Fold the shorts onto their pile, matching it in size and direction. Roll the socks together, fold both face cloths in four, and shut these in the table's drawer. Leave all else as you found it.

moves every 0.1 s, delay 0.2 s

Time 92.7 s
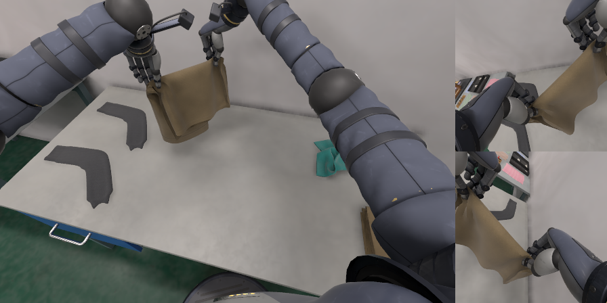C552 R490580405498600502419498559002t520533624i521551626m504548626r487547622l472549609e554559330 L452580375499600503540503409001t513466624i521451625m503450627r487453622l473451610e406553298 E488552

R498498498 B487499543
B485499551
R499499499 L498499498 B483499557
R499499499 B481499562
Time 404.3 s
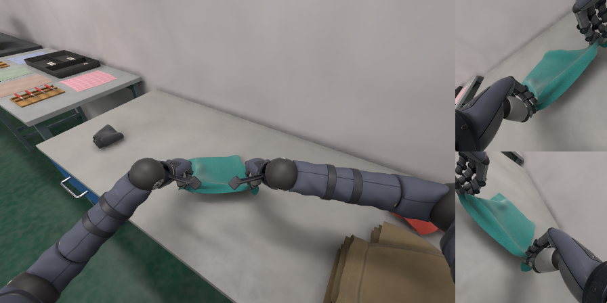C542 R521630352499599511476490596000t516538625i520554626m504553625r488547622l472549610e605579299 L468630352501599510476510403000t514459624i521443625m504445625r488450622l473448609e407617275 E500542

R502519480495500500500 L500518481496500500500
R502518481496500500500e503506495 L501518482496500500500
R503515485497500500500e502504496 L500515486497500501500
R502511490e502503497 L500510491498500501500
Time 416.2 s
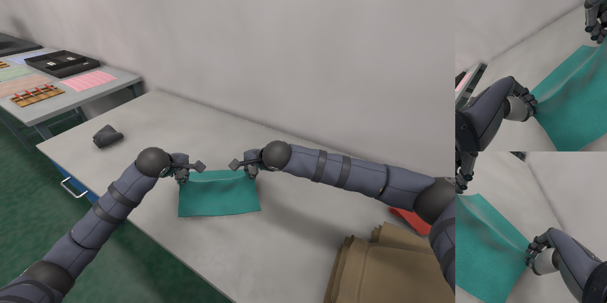C542 R521629364499600505474495597002t516540622i521558625m504557624r487554621l472556609e601578302 L465629359500600505491505401001t514463625i520447626m504448627r487453621l472451609e411616281 E500542

R500479499502500500500t501511496i500492497r500498500l500498500e503491501 L499479498502500500500
R500479499502500500500i500492497m500496499e503493500 L500479498503500500500
R500480499502500501500i500491497e503491500 L500480499
R499481498502500501500e503492500 L499480499502500500500
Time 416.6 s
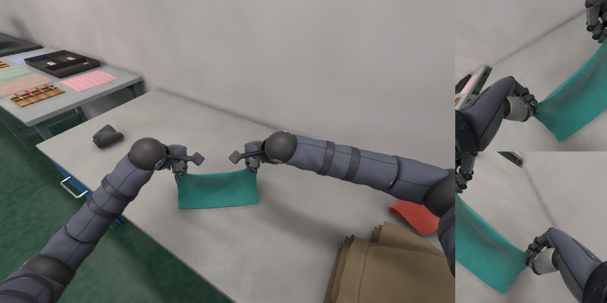C542 R521619363499600508475492596002t516540623i521557625m504556625r487553621l472555609e603573302 L465618358500600509491509401001t514463625i521447626m504448627r487453621l472451609e411613283 E500542

R500485499502500500500 L500484499
R500490500t500512496 L500489499501500501500
R500495500r500499500l500499500
L500499500
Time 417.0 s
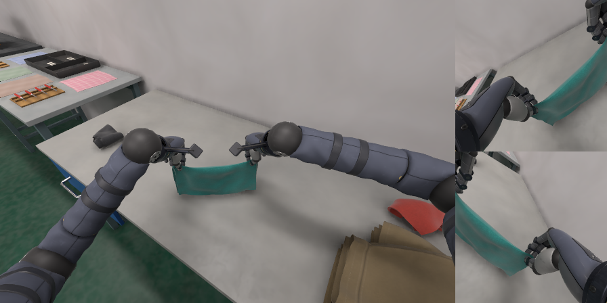C542 R521611363498599511475488596001t517540623i522557625m503555625r488552621l472554609e603570302 L465611358500599512491512401001t514463625i521447626m504448627r487453621l472451609e411611286 E500542

hold
Ri499490497
hold
Rt500512495m501496498
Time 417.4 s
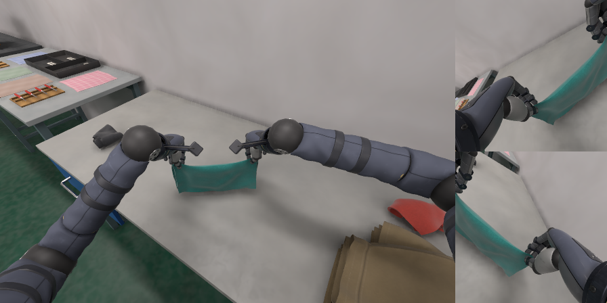C542 R521609363498599512475488596001t516540623i522557626m503555625r488551621l472553609e603569303 L465609358499599513491512401001t514463625i521447626m504448627r487453621l472451609e411610287 E500542

Rr500499500l500499500
Rt500513495
hold
hold
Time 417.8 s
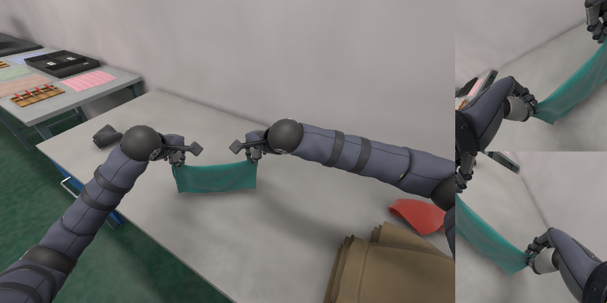C542 R521609363498599512475488596001t516540623i522557626m504555625r487550621l472552609e603569303 L465609358499599513491512401001t514463625i521447626m504448627r487453621l472451609e411610287 E500542

hold
hold
hold
hold
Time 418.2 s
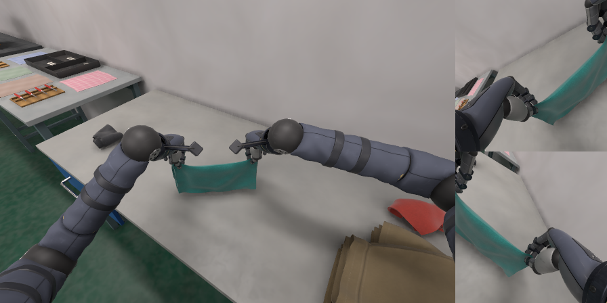C542 R521609363498599512475488596000t516540623i522557626m504555625r488550621l472552609e603570303 L465609358499599512491512401001t514463625i521447626m504448627r487453621l472451609e411610287 E500542

hold
hold
hold
hold
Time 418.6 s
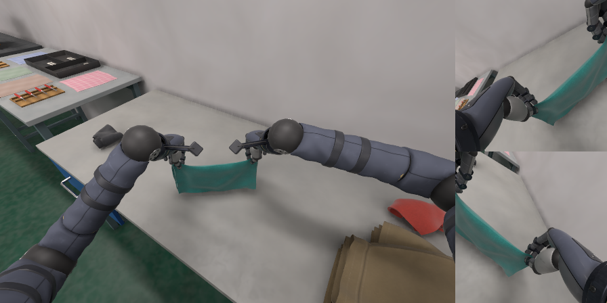C542 R521609363498599512475488596000t516540623i522557626m504555625r488550621l472552609e603570303 L465609358499599512491512401001t514463625i521447626m504448627r487453621l472451609e411610287 E500542

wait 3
R498503501500501500500 L498504503500501499500
R497508502499502500500 L497509506499502499500
R495513504498503500500 L495513510498502500500
R494516507498503500500 L495516514498503500500
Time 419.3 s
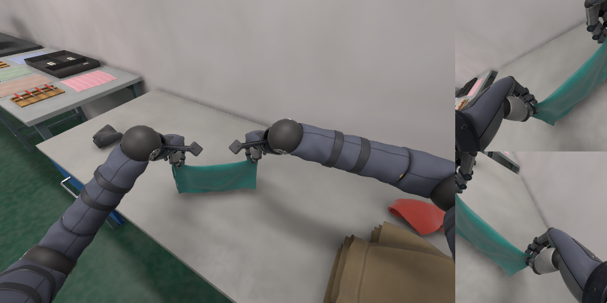C542 R521609363498599512475488596000t516540623i522557626m504555625r488550621l472552609e603570303 L465609358499599513490512401001t514463625i521447626m504448627r487453621l472451609e411610287 E500542

R494517511497502499500 L496518516497502499500
R495516513496501499500 L496517517496501499500
R497516516496500500500 L497516518496500500500
R499515518496500500500 L499515518496500500500
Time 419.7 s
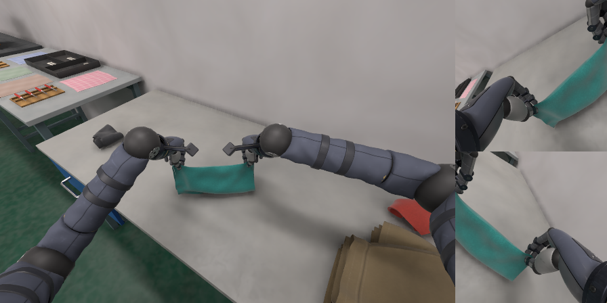C542 R519616365499600509479491597000t516540623i522556626m504555625r488550621l472552609e598573305 L463615363500600509487509401001t514463625i520447626m504448627r487453621l472451609e411611286 E500542

R500514519496500500500 L500514518496500500500
R500514520496500500500 L500514518496500500500
R499515520497500500500e486501506 L499515518496500500500
R499515519497500500500 L499515518497500499500
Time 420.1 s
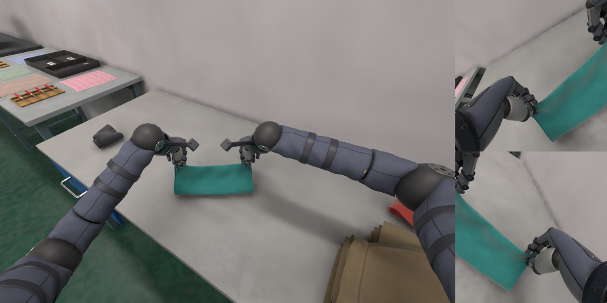C542 R518623373500600501479499598000t516540623i522556626m504555625r488550621l472552609e593575307 L462623372501600502486502401001t514463625i520447626m504448627r487453621l472451609e414609289 E500542

R500515518496500500500 L499515518497500500500
R500516518496500500500 L500515518497500500500m501508496
R500516519497500500500 L501515519497500500500
R500516519497500500500 L500516519496500500500
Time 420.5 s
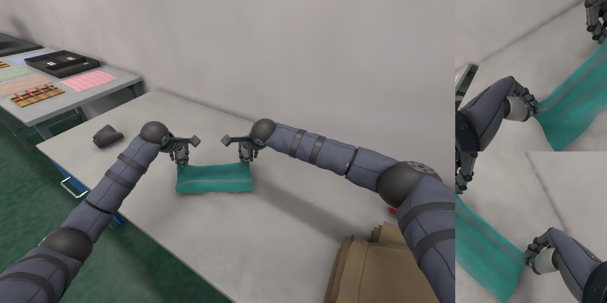C542 R518630381500600496479504598000t516540623i522556626m504555625r488550621l472552609e586576310 L462630379501600496486496401001t514463625i520447626m504448627r487453621l472451609e418608293 E500542

R500515518497500500500 L500516518497500500500
R500514518498500500500 L500515517498500500500
R501512514499500500500 L500512514498500500500
R500508509499500500500 L500507509
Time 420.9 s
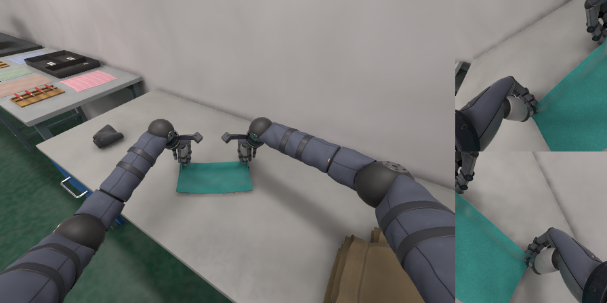C542 R517638390500599489479511597000t516540623i522556626m504555625r488550621l472552609e577578312 L462638388501599489486490402001t515463625i520447626m504448627r487453621l472451609e424604298 E500542

R500504504 L500503504500499500500
hold
L500500500
hold
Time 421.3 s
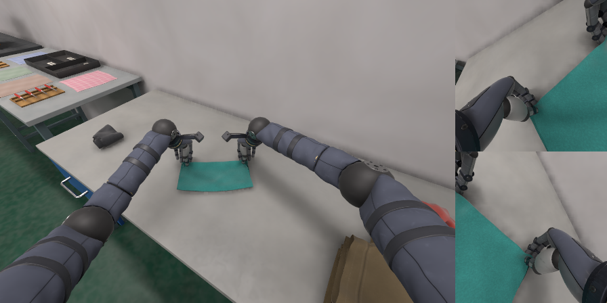C542 R518642394500599487479513597000t516540623i522556626m504555625r488550621l472552609e571580313 L462642392501599487486487402001t515463625i520447626m504448627r487453621l472451609e428602301 E500542

hold
hold
hold
L499500500
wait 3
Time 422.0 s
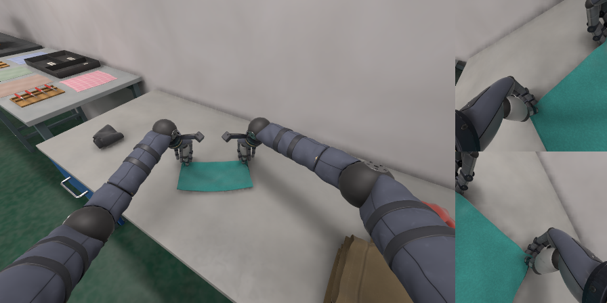C542 R518642394500599487479512597000t516540623i522556626m504555625r488550621l472552609e571580313 L462642393501599487487488402001t515463625i520447626m504448627r487453621l472451609e428602301 E500542

R501499501t501511496i499493497m500498499r500502500l500502500 L500499500500501500500t502482494i500509497m500506497r500498501l500498500
R501498502t500500499i499501499m500505500r500509501l499507501 L501497501t501494497i500499499m500496498r499491501l499493501
R500496502t499489501i499510500m500512501r500513501l500517501 L501495502t501507499i500485501m500487500r499484501l499483501
R500494502501500500500t499485501i500512500m500514501r500516500l500514500 L500494502501500500500t500513499i500483500m500487499r500481500l500481500
R500491502502500500500t500485501i500511500r500512499 L499492502502500501500t500514500i500486499m500486500l501488499
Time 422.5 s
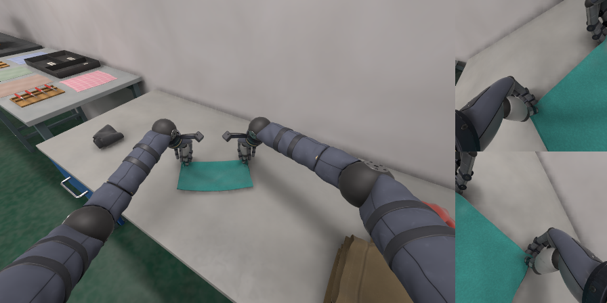C542 R518641395500599487479512597002t516540623i521557625m504556625r487553622l472554609e571579313 L462641393501599487486488402002t515463625i521446626m504447626r487450622l472449609e428601302 E500542

R501489502503500500500t500493500i500505500m500504500l501506499 L499490502503500501500t500508500i500495499m500493499r501492499l501493499
R501492501r500503500 L500492501l501496500
Li500501500
Ll500499500
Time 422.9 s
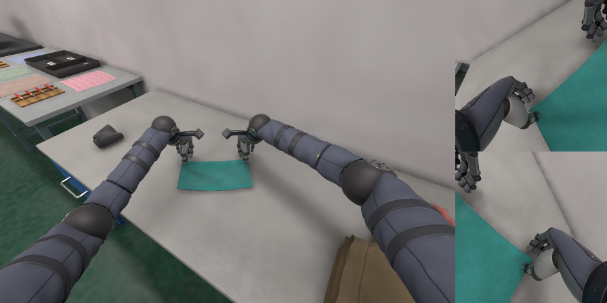C542 R518638396500599490479510597030t515524624i521569625m504569626r487569621l472569609e572578313 L461638394500600490486490401030t515476624i521430625m504431625r487431622l472431609e428601302 E500542

hold
R501499500t500499500i500501500m500501500r500501500l500501500 L500499499t500504500i500496500m500496500r500496500l500496500
R503494498501501500500 L500495498501503500500t500512500i500487500m500487500r500487500l500488500
R506487495503501500500 L499489497503507499500
R510481492504502500500e524490497 L499483495504511499500t500508500l500492499
